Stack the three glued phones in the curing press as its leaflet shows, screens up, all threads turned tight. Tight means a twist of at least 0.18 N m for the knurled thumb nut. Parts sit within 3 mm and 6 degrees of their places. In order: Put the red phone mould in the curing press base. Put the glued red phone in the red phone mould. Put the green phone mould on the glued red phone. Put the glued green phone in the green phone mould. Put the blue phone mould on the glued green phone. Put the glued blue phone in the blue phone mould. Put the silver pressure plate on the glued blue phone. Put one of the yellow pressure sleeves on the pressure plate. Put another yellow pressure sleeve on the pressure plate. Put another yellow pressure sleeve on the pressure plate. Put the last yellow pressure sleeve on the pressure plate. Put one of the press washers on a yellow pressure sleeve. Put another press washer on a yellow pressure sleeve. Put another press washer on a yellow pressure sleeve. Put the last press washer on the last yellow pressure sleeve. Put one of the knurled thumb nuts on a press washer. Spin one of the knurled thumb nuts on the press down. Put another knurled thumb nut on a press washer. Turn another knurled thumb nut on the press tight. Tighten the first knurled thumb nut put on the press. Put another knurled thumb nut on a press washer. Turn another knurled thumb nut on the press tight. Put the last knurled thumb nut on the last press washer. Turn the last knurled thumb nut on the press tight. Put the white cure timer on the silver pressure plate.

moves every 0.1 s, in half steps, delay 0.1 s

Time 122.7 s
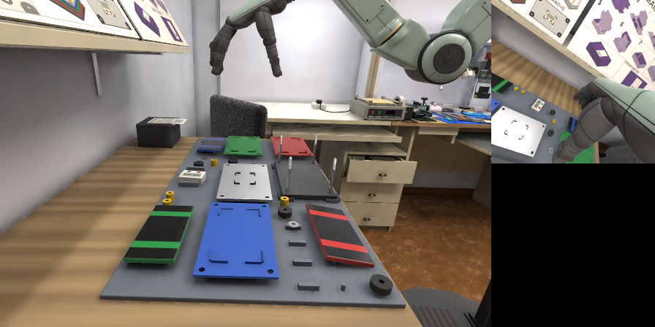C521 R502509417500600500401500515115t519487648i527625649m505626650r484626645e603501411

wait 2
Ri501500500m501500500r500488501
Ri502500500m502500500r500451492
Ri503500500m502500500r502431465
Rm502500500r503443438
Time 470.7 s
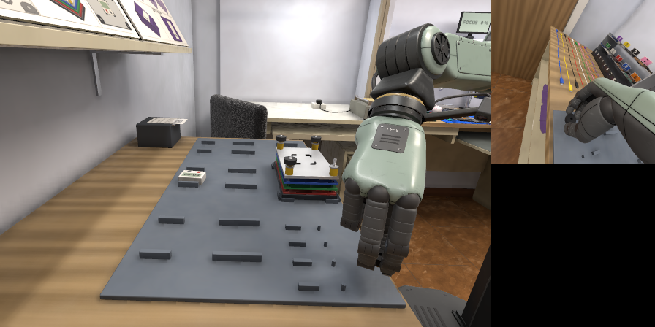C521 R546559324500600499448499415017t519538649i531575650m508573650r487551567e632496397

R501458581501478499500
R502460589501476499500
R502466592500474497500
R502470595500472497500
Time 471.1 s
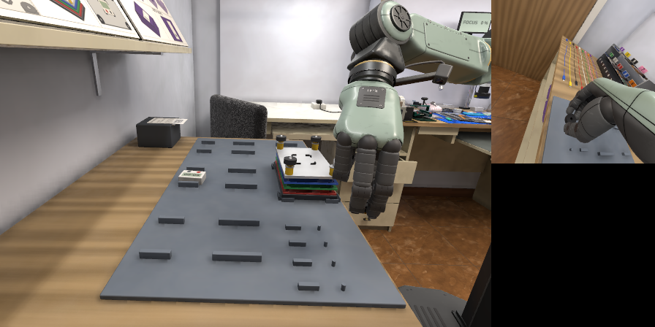C521 R546549341499600499463499407017t520538649i531575650m508573649r487551567e634497402

R500472596501472499500
R500474596501474499500
R500478591500474497500
R501486583500476497500
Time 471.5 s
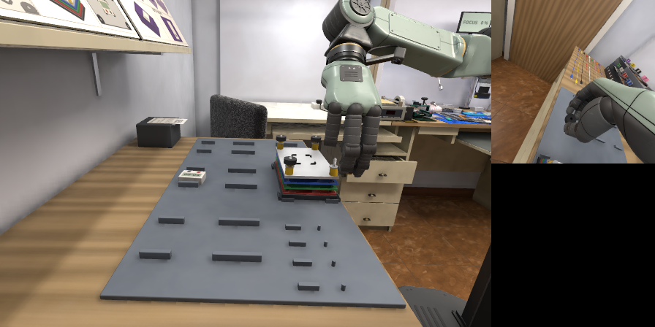C521 R547542364499600498485498401017t520538649i531575650m508573649r487551567e632497405

R499492571501480499500
R500496558501484499500
R500502541501488499500
R499506527501492499500
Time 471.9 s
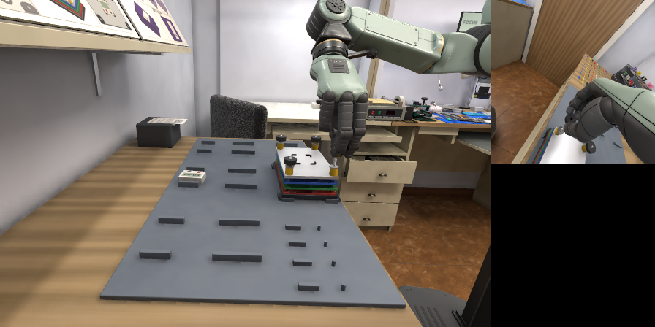C521 R547541379500600497499497400017t520538649i531575650m508573649r487551567e627496409

hold
R500502503
hold
hold
hold
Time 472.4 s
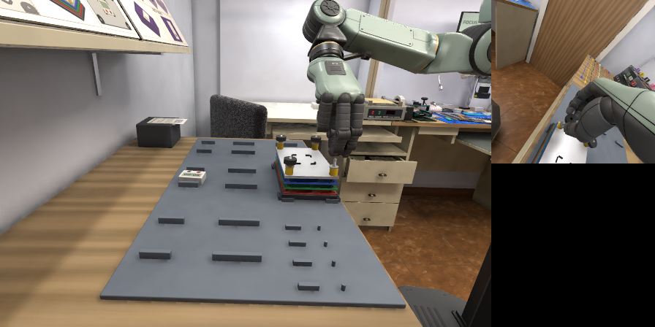C521 R547541381501600498502498400017t520538649i531575650m508573649r487551567e626496409

R499502501501498499500t500512496i499493498
R499506501
R499508501
R501510501
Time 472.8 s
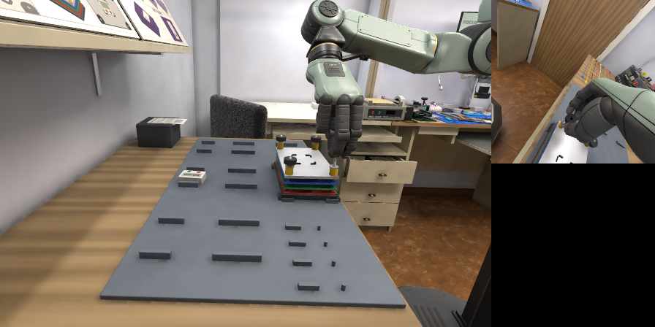C521 R547542381501600498503498400016t519539648i531575650m508573649r487551567e625496409

R501510501
R500510500
R500510500
R500496500
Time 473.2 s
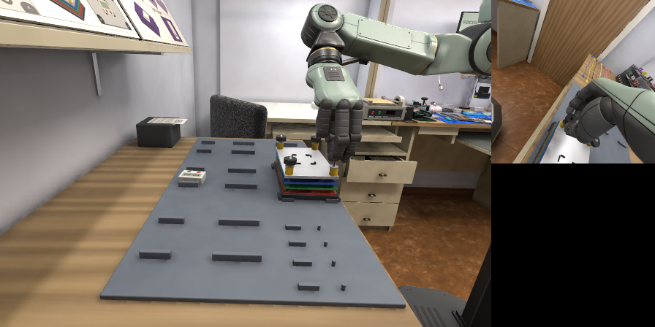C521 R547544381501600498503498400016t519539648i531575650m508573650r487551567e625496409

hold
hold
hold
hold
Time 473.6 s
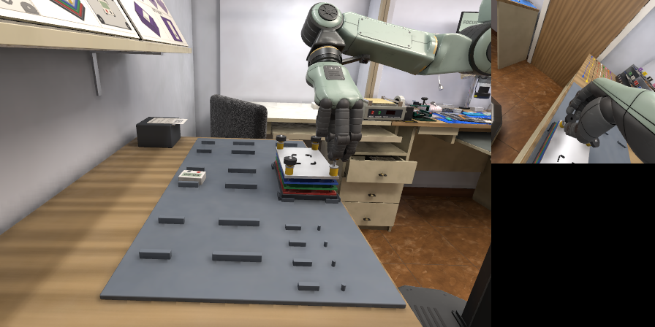C521 R547544381501600498503498400016t519539648i531575650m508573650r487551567e625496409

hold
R499492501
R499486501
R500488500
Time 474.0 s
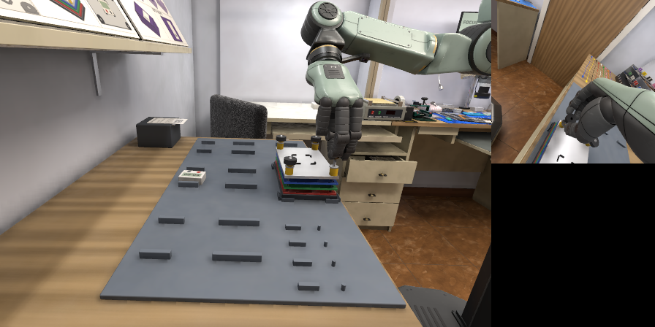C521 R547542382501600498502498400016t519539648i531575650m508573650r487551567e625496409

hold
hold
hold
R500502500497500500500
R501506501
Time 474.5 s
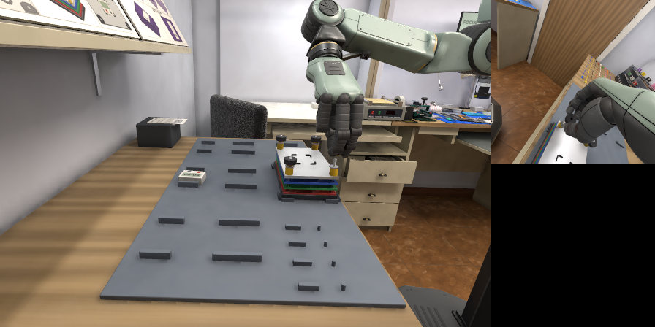C521 R547541381501600498503498400016t519539648i531575650m508573650r487551567e625496409

R500508500
R499506499
R500504497
R501502499t502512497
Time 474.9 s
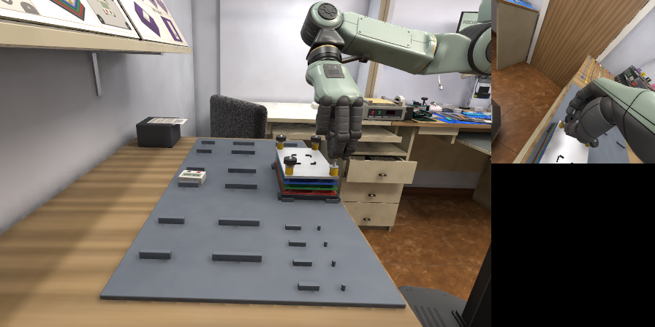C521 R547543381501600497503497400016t519539648i531575650m508573650r487551567e625496409

R503502500
R503500503
R500500503
hold
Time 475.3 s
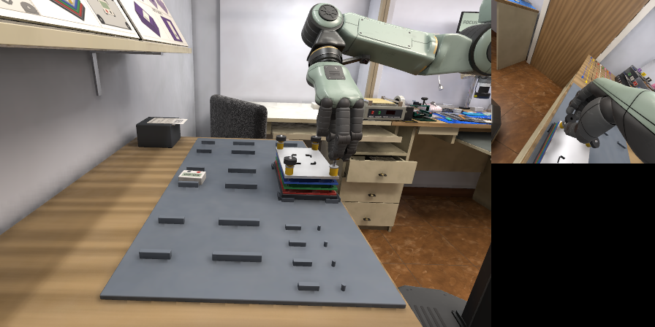C521 R547543381501600497503497400016t519539648i531575650m508573650r487551567e626496409

R499500501
R497502500
hold
hold
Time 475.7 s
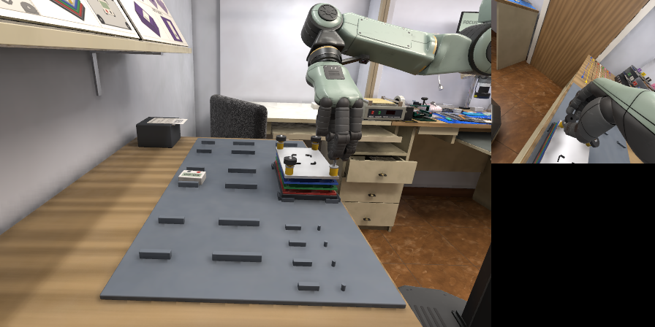C521 R547543381501600497502497400016t519539648i531575650m508573650r487551567e625496409

R501500499
R501502499
R501504501
R501508501
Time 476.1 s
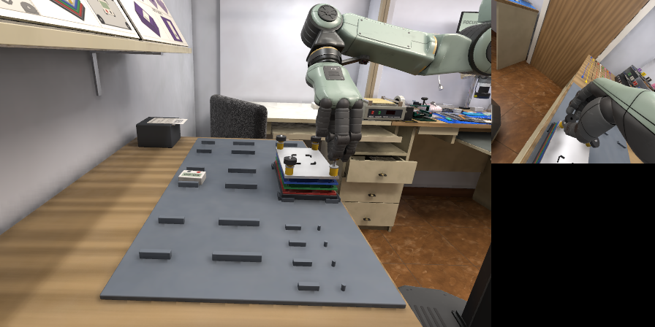C521 R547544381501600497502497400016t519539648i531575650m508573650r487551567e626496409

R500510500
R500510500
R500508500
R500508500
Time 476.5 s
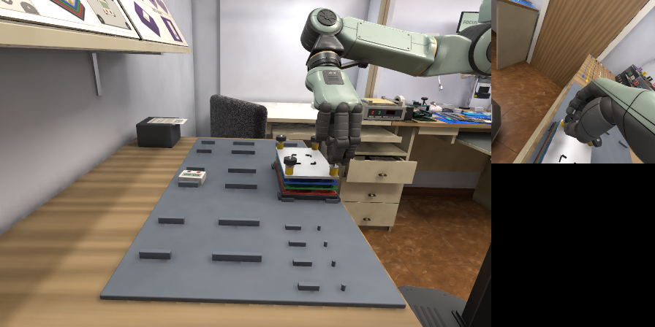C521 R547546381501600497502497400016t519539648i531575650m508573650r487551567e626496409

R500506500
hold
R501502501
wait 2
R501502501499516499500
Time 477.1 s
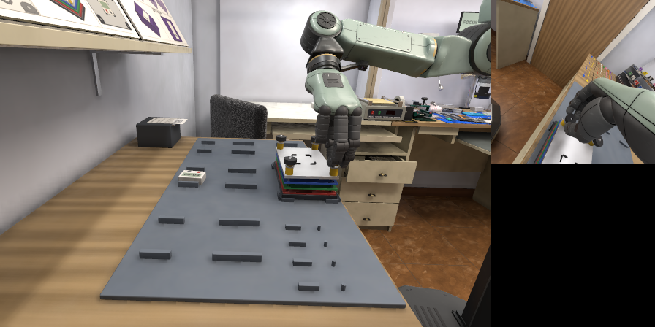C521 R547547381501600497503497400016t519539648i531575650m508573650r487551567e626496409

R501502501499534499500
R503500500500552500500
R503502500501566501500
R503502500501570501500
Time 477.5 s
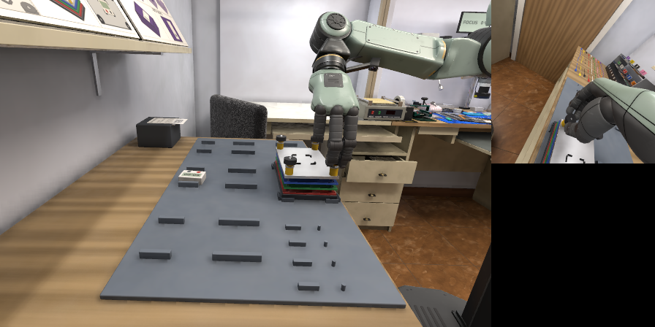C521 R547547381501600496485497401016t519539648i531575650m508573650r487551567e633497409

R503502500500570500500
R503502500500568500500
R501502499500564503500t502509498i499493498
R501500499500544503500t501504499i500497499m500498499
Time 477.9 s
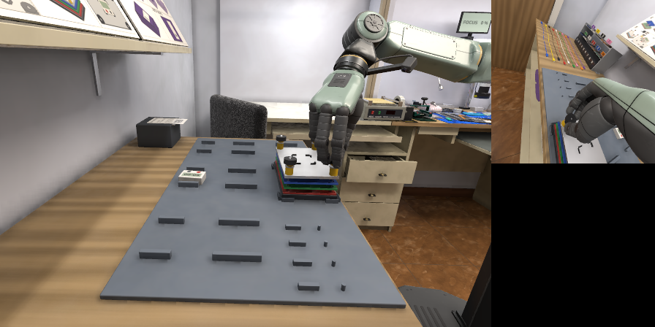C521 R547547381500600497433497426016t519539648i531575650m508573650r487551567e649499408

Rt500500499i500501500m500501500
Rt500499500
Ri500501500m500501500
R500500500t500499500i500501500
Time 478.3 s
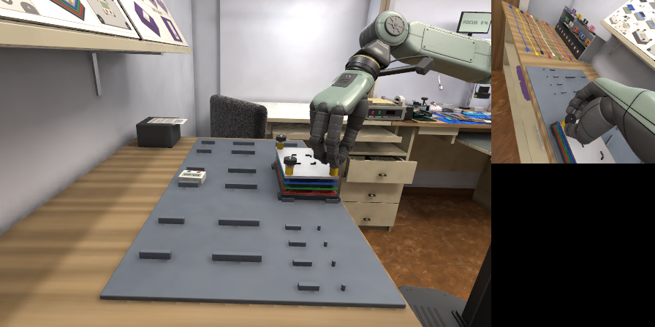C521 R547547381498600497420497440019t519537648i531576650m508575650r487551567e655499408

Rt500498500i500503500m500503500
Rt501494500i500506500m500507500r500499502
Rt501493500i500506500m500509500r500498506
Rm500506500r500499508
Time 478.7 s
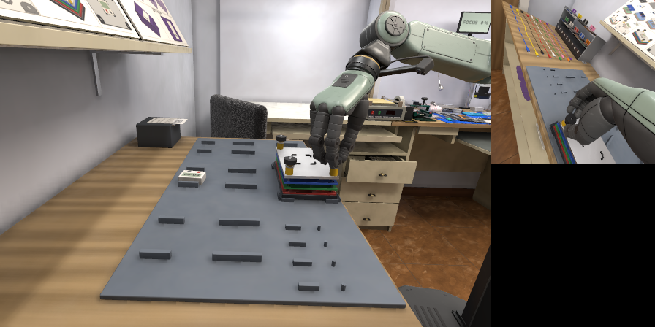C521 R547547381498600497420497440026t519534648i531579650m508578650r487551567e655499408

Rm500502500r500499507
Rr500499506
Rr500499504
R500500500500488500500r500499503
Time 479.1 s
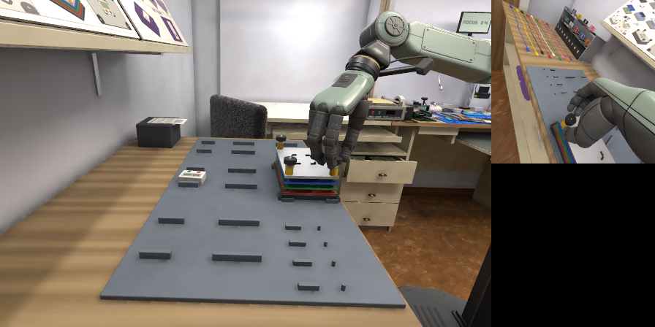C521 R547547381498600497420497440035t519529648i531583650m508584650r487549577e655499408

R500500500500472500500
R499502501500454500500
R497502503500438500500
R499500501500432497500
